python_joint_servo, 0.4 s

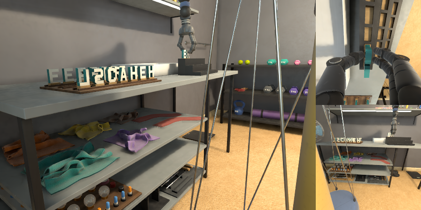R joints 96 61 -124 83 -66 7 -78, 724 -646 966, -7 0 -100, -98 -16 7, 23, tips 0 -23 177, 15 22 178, -15 22 178. Torso joints 904. Base. Camera -118 645 906, 64 -74 -21, -76 -65 -2
arm.servo_j([1.678, 1.069, -2.156, 1.440, -1.155, 0.127, -1.360])
arm.gripper.move(0.023)
arm.move_thumb(0.000, -0.023, 0.177)
arm.move_index(0.015, 0.022, 0.178)
arm.move_middle(-0.015, 0.022, 0.178)
torso.move(0.904)
base.move(0.000, 0.000, 0.000)

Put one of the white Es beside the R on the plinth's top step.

arm.servo_j([1.737, 1.086, -2.130, 1.489, -1.231, 0.126, -1.339])
arm.move_thumb(0.000, -0.024, 0.177)
